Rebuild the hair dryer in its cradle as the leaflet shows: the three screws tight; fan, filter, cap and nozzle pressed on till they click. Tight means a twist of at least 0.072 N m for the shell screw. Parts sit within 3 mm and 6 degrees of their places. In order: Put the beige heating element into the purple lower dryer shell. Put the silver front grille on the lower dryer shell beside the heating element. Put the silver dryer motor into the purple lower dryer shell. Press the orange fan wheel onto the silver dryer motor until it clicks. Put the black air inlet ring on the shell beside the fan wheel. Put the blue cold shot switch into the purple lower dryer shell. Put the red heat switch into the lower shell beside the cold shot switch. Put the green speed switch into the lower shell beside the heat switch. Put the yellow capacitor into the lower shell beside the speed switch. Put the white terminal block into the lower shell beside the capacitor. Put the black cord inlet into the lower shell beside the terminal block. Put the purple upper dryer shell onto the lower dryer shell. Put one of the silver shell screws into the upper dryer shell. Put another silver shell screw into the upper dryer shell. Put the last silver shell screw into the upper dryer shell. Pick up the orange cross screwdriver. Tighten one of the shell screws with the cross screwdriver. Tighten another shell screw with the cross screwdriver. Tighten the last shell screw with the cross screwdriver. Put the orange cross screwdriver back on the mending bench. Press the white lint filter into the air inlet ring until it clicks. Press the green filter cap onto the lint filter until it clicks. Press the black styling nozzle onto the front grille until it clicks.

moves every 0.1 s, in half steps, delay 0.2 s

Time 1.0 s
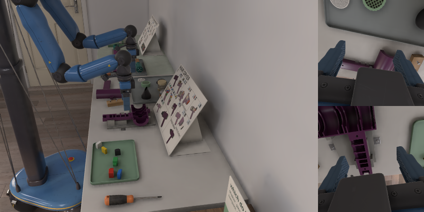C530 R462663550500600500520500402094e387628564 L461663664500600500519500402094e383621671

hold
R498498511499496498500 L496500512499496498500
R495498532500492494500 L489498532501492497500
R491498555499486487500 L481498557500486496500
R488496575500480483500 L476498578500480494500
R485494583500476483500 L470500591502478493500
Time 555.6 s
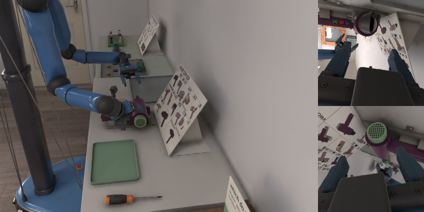C530 R473661524535560572415552497094e392631534 L465669621534534412594494534073e368632656

hold
hold
hold
hold
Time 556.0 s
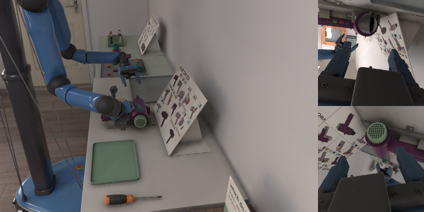C530 R473661524535560572415552497094e392631534 L465669621534534412594494534073e369632656

hold
hold
hold
hold
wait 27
done
